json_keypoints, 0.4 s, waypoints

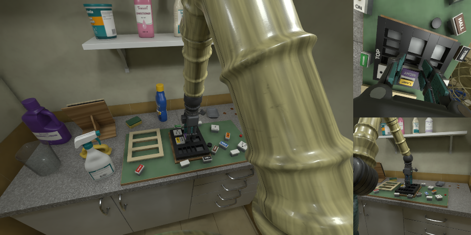R 660 -242 101, -1 2 -100, -100 7 1, 44. Base. Head -15 38. Camera 135 -24 658, 76 -21 -61, -27 -96 0
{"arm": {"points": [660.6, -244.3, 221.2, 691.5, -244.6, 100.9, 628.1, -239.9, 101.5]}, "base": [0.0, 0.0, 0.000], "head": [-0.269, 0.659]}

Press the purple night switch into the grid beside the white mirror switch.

{"arm": {"points": [659.5, -243.4, 190.3, 685.8, -243.3, 70.1, 632.0, -239.4, 70.5]}, "base": [-0.1, 0.0, 0.000]}
